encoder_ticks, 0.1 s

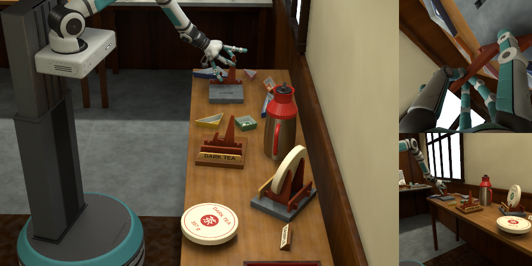R joints -55 65 81 69 -33 -130, 598 545 962, 78 22 -58, -27 96 0, 8, tips 0 -12 147, 92 -30 144, 7 10 146, -7 10 147, -94 -30 144. Torso joints 836. Base. Camera 1208 -1984 2203, -25 81 -53, 96 29 0
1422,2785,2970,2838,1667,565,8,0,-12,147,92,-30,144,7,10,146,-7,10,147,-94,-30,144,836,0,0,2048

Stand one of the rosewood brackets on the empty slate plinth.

1422,2785,2970,2839,1668,565,8,0,-12,146,92,-30,144,8,10,146,-6,10,146,-96,-31,143,836,0,0,2048
